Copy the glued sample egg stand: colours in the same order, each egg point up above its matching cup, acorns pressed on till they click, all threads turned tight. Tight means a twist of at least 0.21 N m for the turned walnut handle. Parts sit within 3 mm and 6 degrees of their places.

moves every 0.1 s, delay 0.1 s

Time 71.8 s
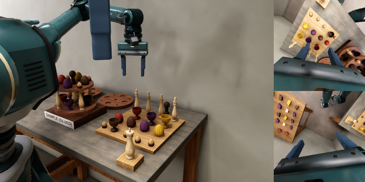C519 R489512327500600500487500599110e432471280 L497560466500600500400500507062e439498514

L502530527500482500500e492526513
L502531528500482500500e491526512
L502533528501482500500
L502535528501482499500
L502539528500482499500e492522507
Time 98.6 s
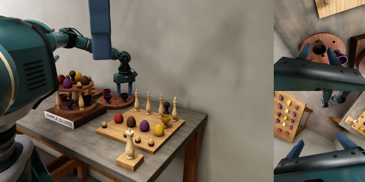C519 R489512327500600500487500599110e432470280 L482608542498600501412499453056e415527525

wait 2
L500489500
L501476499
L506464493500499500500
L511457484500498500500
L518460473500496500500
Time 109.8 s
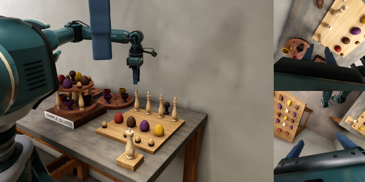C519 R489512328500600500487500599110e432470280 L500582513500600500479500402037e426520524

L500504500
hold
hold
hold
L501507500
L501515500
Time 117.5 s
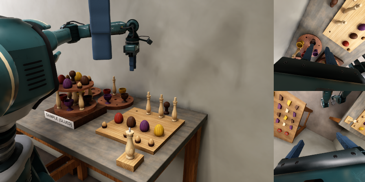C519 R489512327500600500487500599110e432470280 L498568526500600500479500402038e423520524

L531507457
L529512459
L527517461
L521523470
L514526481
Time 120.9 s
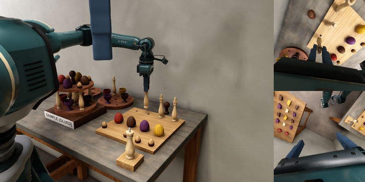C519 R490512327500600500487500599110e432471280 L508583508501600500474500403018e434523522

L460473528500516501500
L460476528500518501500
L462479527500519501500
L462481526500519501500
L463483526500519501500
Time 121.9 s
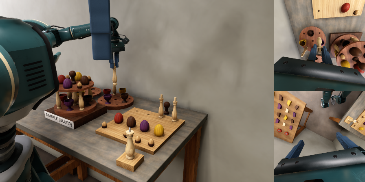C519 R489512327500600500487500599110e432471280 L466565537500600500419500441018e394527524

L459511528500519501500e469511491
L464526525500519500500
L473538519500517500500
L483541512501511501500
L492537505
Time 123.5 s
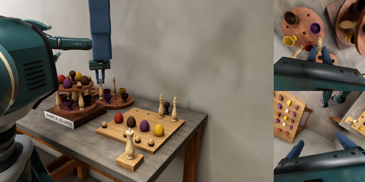C519 R489512327500600500487500599110e432470280 L449592548500600500405500469018e380531519

L500505500
hold
hold
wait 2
L500502500
L500504500500500500514
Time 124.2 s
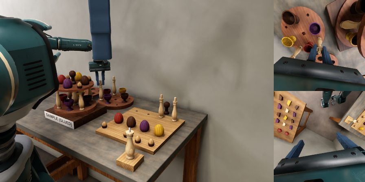C519 R489512327500600500487500599110e432470280 L449594548500600500405500469018e380531519

L500504500
hold
hold
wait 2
L500488499
L502478495
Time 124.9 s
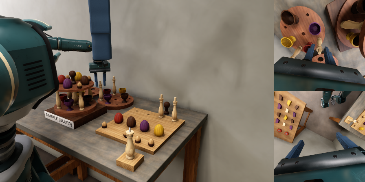C519 R489512327500600500487500599110e432470280 L449595548500600500405500469032e380531519

L511475481500499500500e503502501
L521477467500498500500e510500504
L530480460500497500500e518497507
L533484458500495500503e525494509
L536486459500494500500e531492510
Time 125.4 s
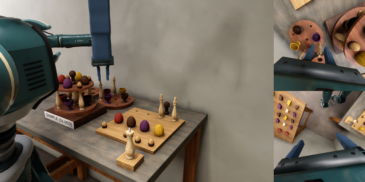C519 R489512327500600500487500599110e432470280 L459582534500600500406500465033e386530522

L538487460500494500500e536491509
L540489462499494500500
L542490465499493500500
L545491468500493499500
L547491469500493499503
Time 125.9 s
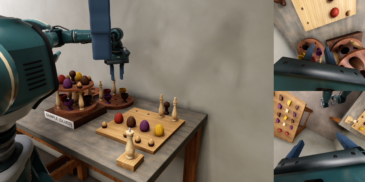C519 R489512327500600500487500599110e432470280 L480576513499600500411500454035e409524526

L548493471500493500500
L549495473500493500500
L551496477500494499500e551488487
L552498480499494499500e550488483
L553501483500494499500
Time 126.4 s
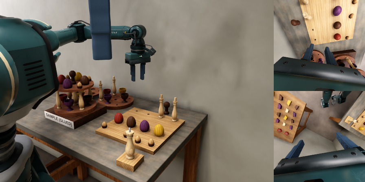C519 R489512327500600500487500599110e432470280 L507573499500600500417500444038e438518520

L551507486500495500500
L543515491500497499500
L531522495
L516523499
L505520501
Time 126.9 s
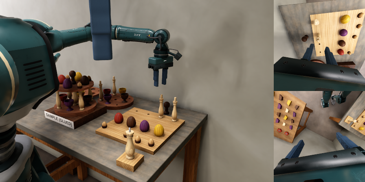C519 R489512327500600500487500599110e432470280 L529580493500600500421500438038e456520510

L500512501
hold
hold
hold
hold
L500507500
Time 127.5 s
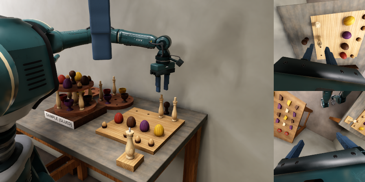C519 R489512327500600500487500599110e432470280 L529584494500600500421500438038e456521510

L499515500
L499520500
L500521500
L500518500
L500513500
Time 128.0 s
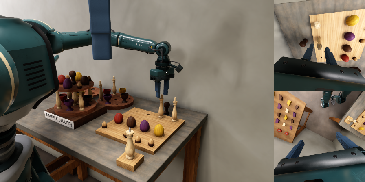C519 R489512327500600500487500599110e432470280 L529592494500600500421500438038e457525510

L500507500
hold
hold
L500500500500500500471
hold
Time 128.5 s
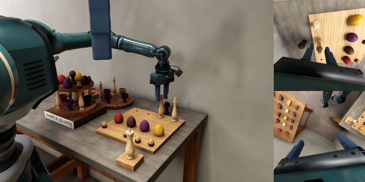C519 R489512327500600500487500599110e432470280 L529595494500600500421500438037e457526510

hold
hold
hold
hold
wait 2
L499490500
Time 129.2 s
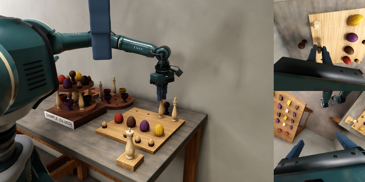C519 R489512327500600500487500599110e432470280 L529595494500600500421500438018e457526510

L498480503
L491473515
L483473527
L478475536
L475478540500500501500
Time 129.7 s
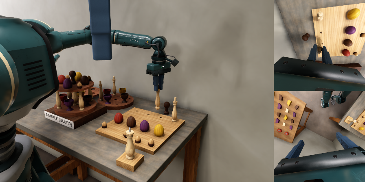C519 R489512327500600500487500599110e432470280 L523582504501600500421501438018e448521515

L474481541e471493514
L473484542e470495513
L473486543e472498511
L473488543e474499509
L473490543
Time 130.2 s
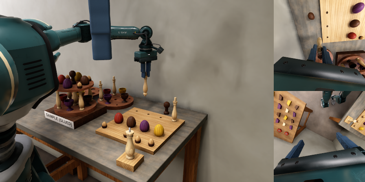C519 R489512327500600500487500599110e432470280 L508574526500600500421500439018e433519522

L472492544
L472497544
L472503544
L475514541
L478524535
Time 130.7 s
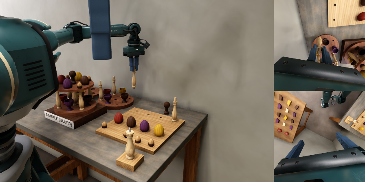C519 R489512327500600500487500599110e432470280 L493574549500600500421500438018e423522524

L486530523
L493530511
L498526504
L499520501
L500511499
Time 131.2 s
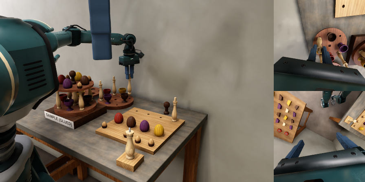C519 R489512327500600500487500599110e432470280 L489589556500600500421500438018e422525525

hold
hold
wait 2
L500503500
L499507499
L499508499
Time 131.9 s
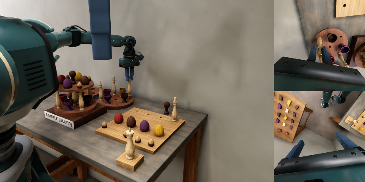C519 R489512327500600500487500599110e432470280 L489590556500600500421500438018e421525525

L500507500
L500504500
L500502500
hold
hold
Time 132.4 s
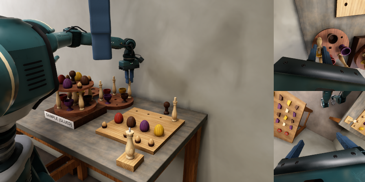C519 R489512327500600500487500599110e432470280 L489593556500600500421500438018e422526525

hold
L500502500
L500504500500500500514
hold
L500501500
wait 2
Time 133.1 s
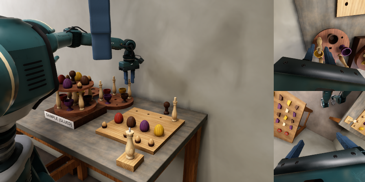C519 R489512327500600500487500599110e432470280 L489594556500600500421500438032e422526525

hold
L500490500
L502480497
L511475486
L520476474e510491498
L527479465
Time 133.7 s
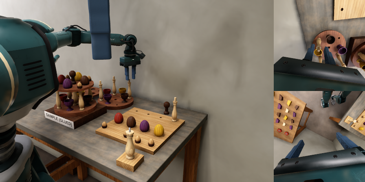C519 R489512328500600500487500599110e432470280 L494585550500600500421500438032e423524525

L529484462500500500503
L531487460
L531487459
L531489459
L531490459e528492489
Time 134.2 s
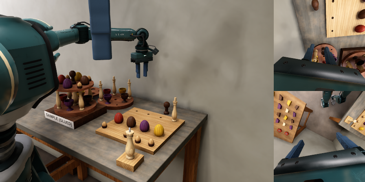C519 R489512327500600500487500599110e432470280 L510577529500600500421500439035e435521521

L531491459e530491487
L531491459500500500503
L531494459
L531496459
L531497459
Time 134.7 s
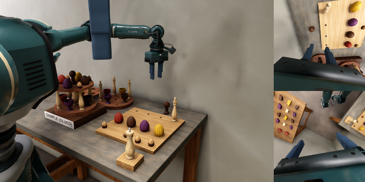C519 R489512327500600500487500599110e432470280 L527573507500600500421500438038e452517513

L531499459
L531503459
L529508461
L522516471
L514522482
